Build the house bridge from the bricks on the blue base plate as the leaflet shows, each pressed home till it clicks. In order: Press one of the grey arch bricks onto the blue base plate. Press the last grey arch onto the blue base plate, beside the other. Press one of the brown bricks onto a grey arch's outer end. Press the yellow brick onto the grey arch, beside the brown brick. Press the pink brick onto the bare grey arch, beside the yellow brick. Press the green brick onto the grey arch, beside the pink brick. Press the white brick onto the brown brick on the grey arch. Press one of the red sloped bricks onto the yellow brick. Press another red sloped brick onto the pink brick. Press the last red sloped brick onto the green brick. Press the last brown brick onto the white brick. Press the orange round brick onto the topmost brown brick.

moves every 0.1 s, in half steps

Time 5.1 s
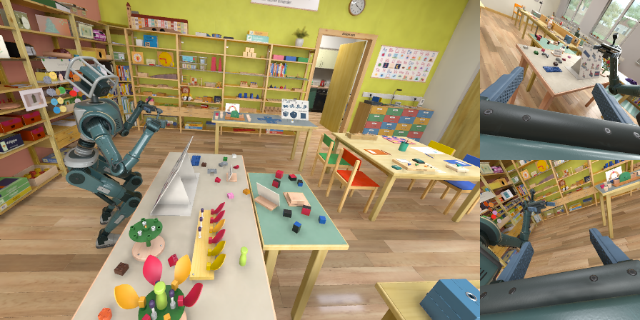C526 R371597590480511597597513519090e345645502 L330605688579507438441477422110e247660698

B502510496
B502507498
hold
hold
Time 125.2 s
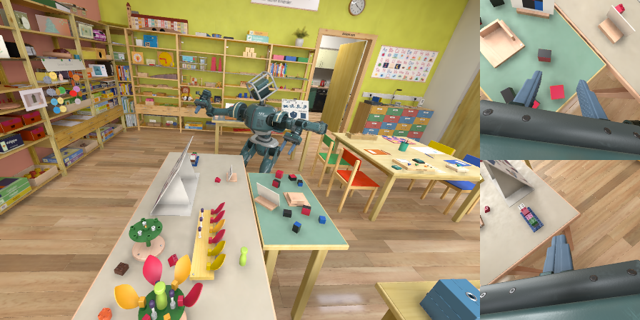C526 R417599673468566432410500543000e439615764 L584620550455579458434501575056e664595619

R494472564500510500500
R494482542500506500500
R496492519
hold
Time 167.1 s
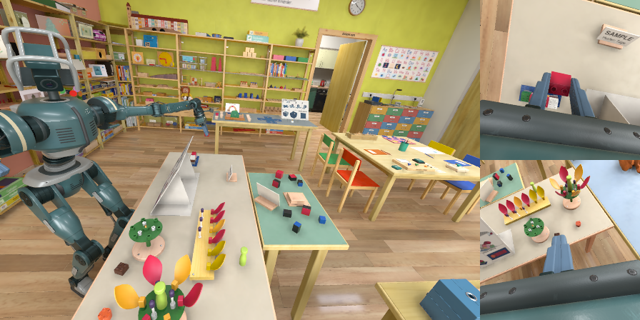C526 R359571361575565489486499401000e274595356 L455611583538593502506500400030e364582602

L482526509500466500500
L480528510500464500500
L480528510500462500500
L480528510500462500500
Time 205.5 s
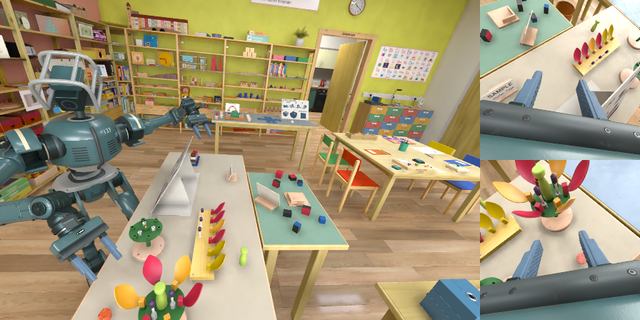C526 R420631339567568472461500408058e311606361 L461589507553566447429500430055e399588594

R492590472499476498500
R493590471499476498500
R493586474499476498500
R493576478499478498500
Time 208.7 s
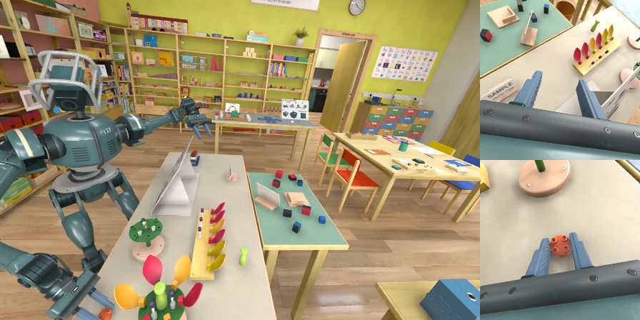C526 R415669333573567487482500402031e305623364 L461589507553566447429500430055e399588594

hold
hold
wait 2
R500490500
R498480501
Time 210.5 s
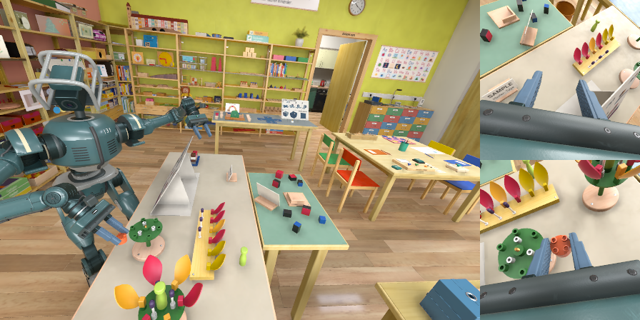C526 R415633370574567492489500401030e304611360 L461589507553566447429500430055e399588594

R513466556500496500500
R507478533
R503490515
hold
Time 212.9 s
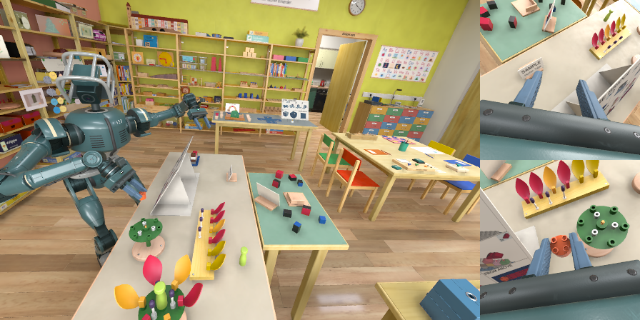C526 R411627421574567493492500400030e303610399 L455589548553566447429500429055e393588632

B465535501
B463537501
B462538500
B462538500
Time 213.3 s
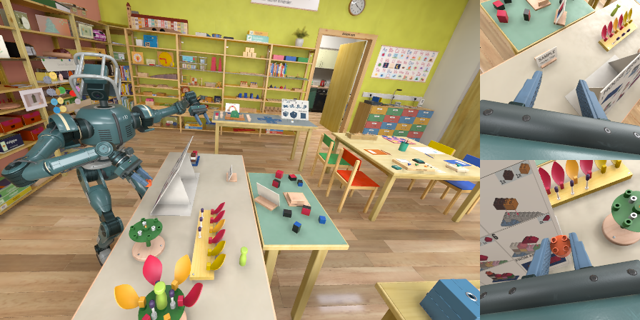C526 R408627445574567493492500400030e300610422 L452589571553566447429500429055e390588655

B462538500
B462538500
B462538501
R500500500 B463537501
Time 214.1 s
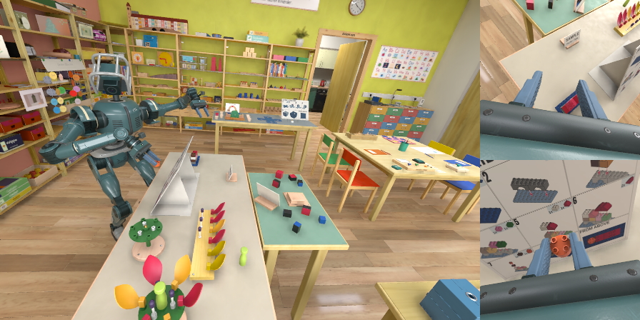C526 R401627488574567494492500400030e293610468 L445589615553566447429500429055e382588701

B469531500
B471529501
B473527501
B476524500
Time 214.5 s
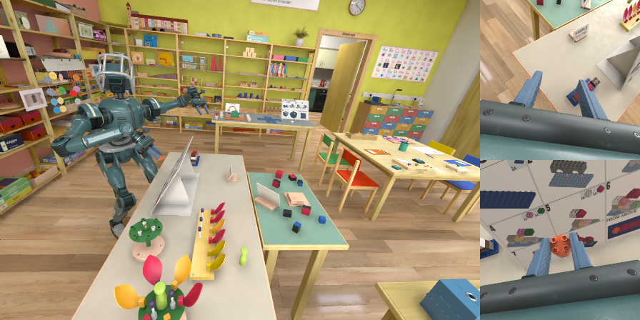C526 R399627509574567494492499400030e291610486 L442589635553566447429500429055e379588720

B479521500
B481519500
B484516500
B487513500
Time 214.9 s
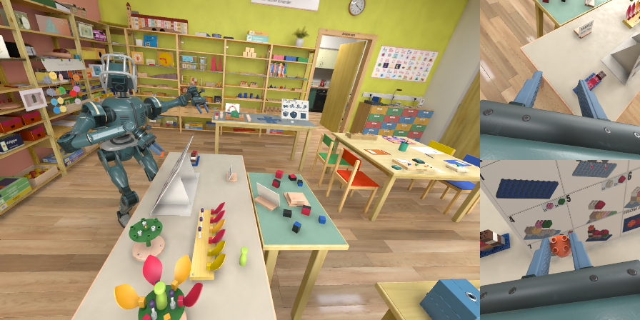C526 R397627520574567494492499400030e289610498 L440589646553566447429500429055e378588732

B490510500
B493507500
hold
hold
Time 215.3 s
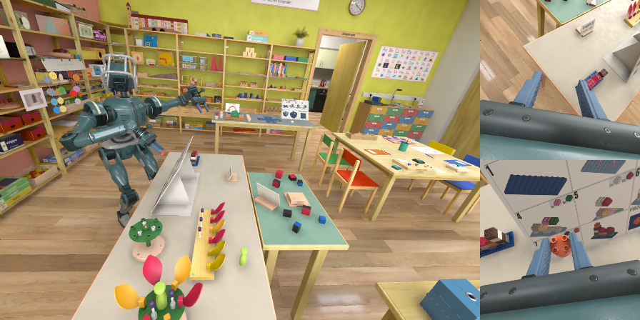C526 R396627523574567494492499400030e288610503 L440589650553566447429500429055e377588736

hold
R507504515
R514506533500498500500
R524514559500496500500
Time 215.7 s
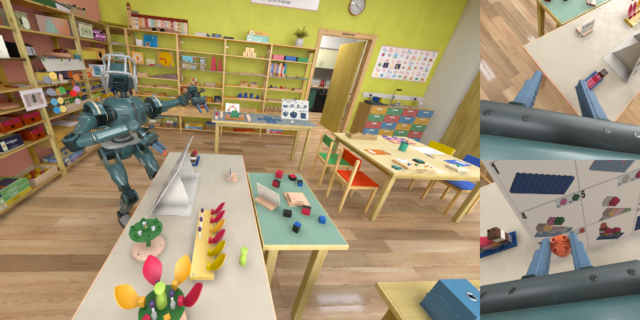C526 R398628526574567494493500400030e290610503 L440589650553566447429500429055e377588736

R532520579500494500500
R539522594500492500500
R541524597500492500500
R543526596500494500500
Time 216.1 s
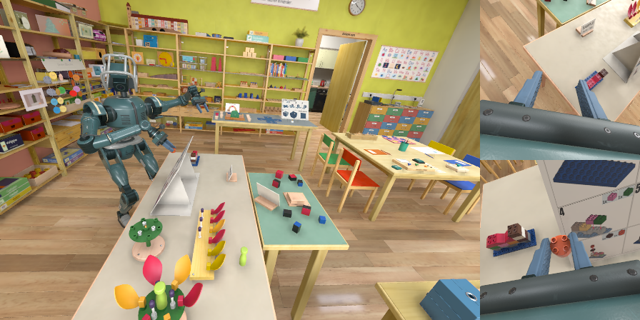C526 R407633549574567499499500400030e304614509 L440589650553566447429500429055e377588736

R546526594500494500500
R550528592500492500500e566510548
R553528590502492499500e564508551
R557528580502494499500
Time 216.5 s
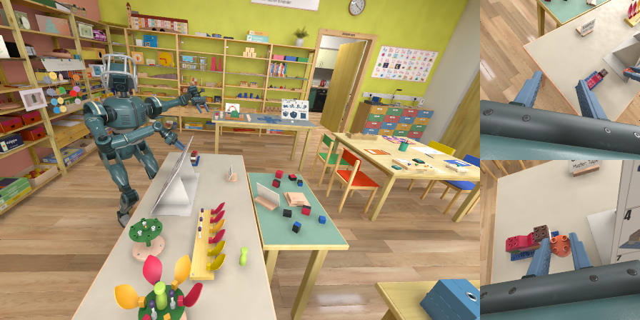C526 R419639569574567503504500400030e319617520 L440589650553566447429500429055e377588736

R556528571500494500500
R545522554500494500500
R530512531
R513506513
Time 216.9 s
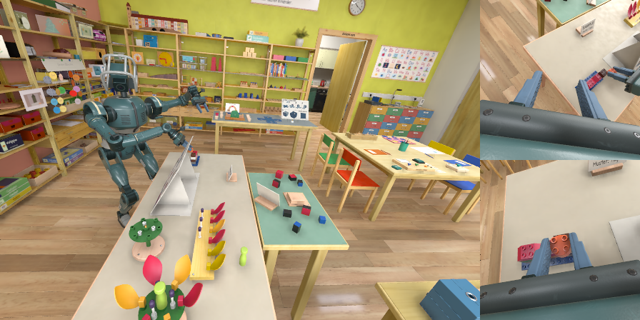C526 R427643578574567505507500400030e328618531 L440589650553566447429500429055e377588736

hold
hold
hold
R509504499
R516508499
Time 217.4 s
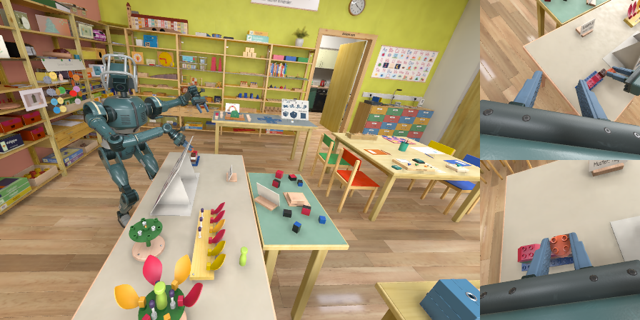C526 R428644579574567505507500400030e329618532 L440589650553566447429500429055e377588736

R516510499
R516510499500502500500
R510506501
hold
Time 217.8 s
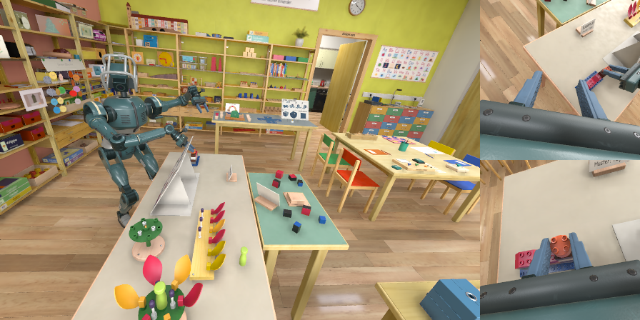C526 R431646579574567505506500400030e330619534 L440589650553566447429500429055e377588736

hold
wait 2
R500502500
R500504500
R500506500
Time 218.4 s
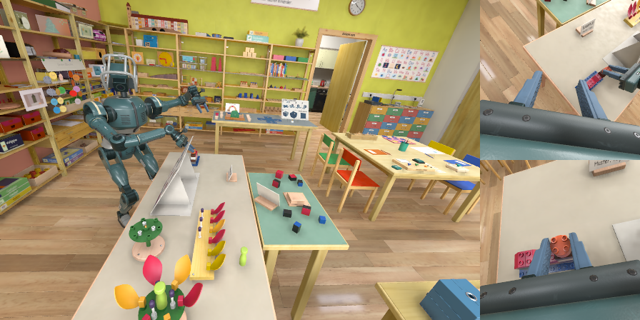C526 R431647579574567505506500400030e330619534 L440589650553566447429500429055e377588736

R500508500
R500514500
R500522500501500502500
R499534498500500504500
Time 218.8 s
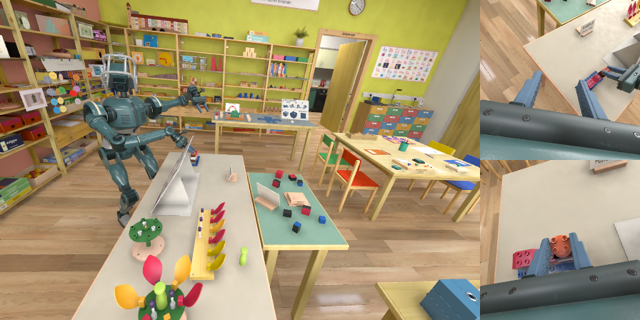C526 R431649579575567505506500400030e330620534 L440589650553566447429500429055e377588736

R499540498500500507500
R499544498
hold
hold
R499544498500500512500
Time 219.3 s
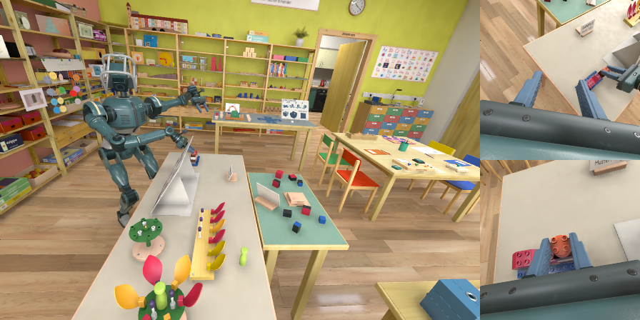C526 R432649579575566504506500400030e330620534 L439589650553566447429500429055e377588736

R499544498501500513500
hold
hold
R499530498503500508500
R499518498500500504500
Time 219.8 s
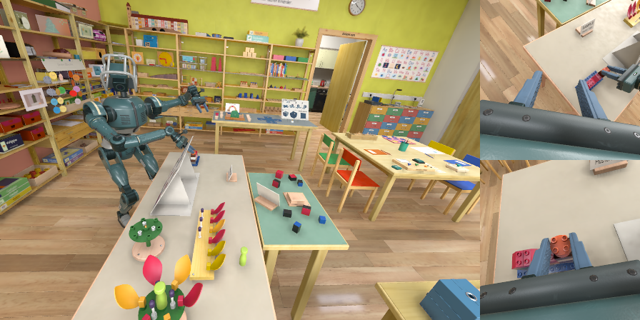C526 R432649579575566505507499400030e330620534 L439589650553566447429500429055e377588736

R500508500501500502500
R500502500500500500514
hold
R502500499
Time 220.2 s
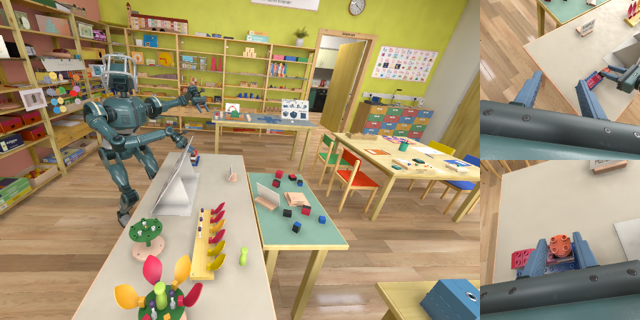C526 R432649579575566504507499400044e330620534 L440589650553566447429500429055e377588736

hold
R500498500
hold
hold
R500494500500500500512
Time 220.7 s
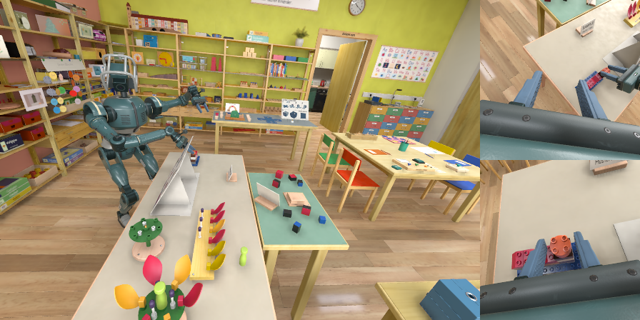C526 R432649579575566505507499400044e330620534 L440589650553566447429500429055e377588736

R500484500
R496468500
R488456500
R475450497
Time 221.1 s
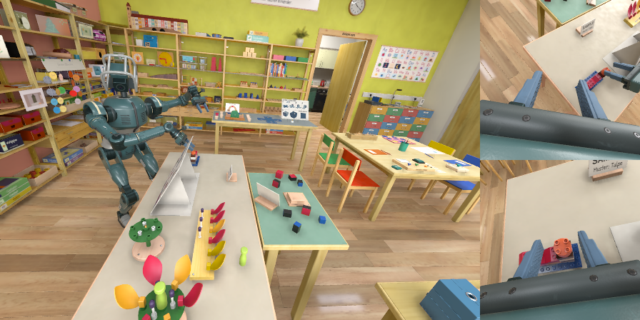C526 R430641579575566504507499400056e330617533 L440589650553566447429500429055e377588736

R463446498
R453448497
R452452495
R462466496
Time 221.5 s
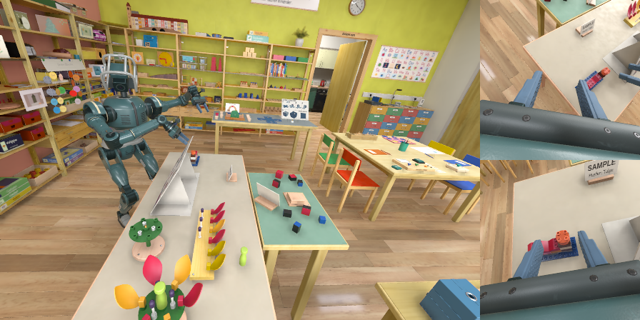C526 R421630578575566505507499400056e327613527 L440589650553566447429500429055e377588736

R476480499
R488490500
hold
hold
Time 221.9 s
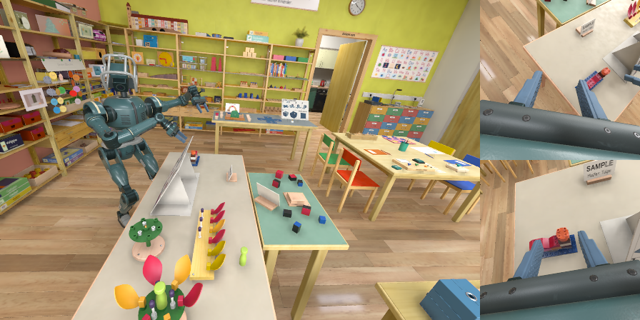C526 R418627578575566505507500400056e326612525 L440589650553566447429500429055e377588736

hold
hold
hold
R501500502
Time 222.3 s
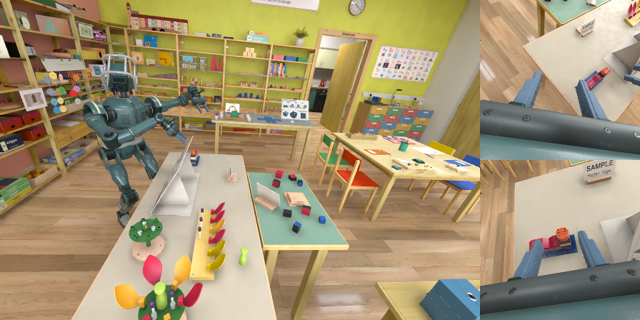C526 R418627578575566505507500400056e326612525 L440589650553566447429500429055e377588736

hold
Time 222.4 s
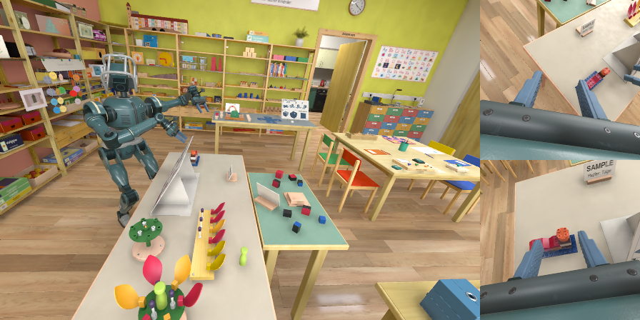C526 R418627578575566505507500400056e326612525 L440589650553566447429500429055e377588736

hold
hold
hold
hold
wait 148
done
